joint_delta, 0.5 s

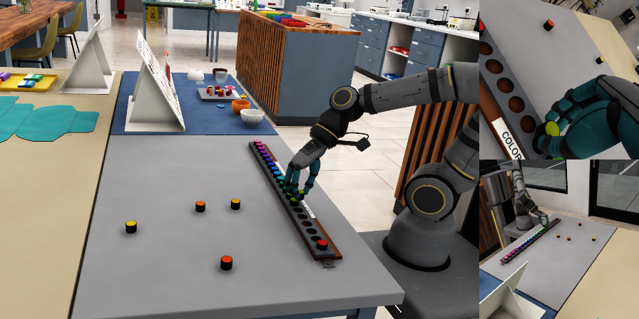R joints 48 -27 10 140 44 51 -77, 330 -87 854, 0 -1 -100, 97 26 0, 14, tips 13 25 104, 20 52 105, 5 51 105. Torso joints 363. Base. Camera 700 678 1280, -26 -88 -40, -97 25 7

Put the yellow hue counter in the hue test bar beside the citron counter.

R501495533510523494494486t500510497i499496499m500493497
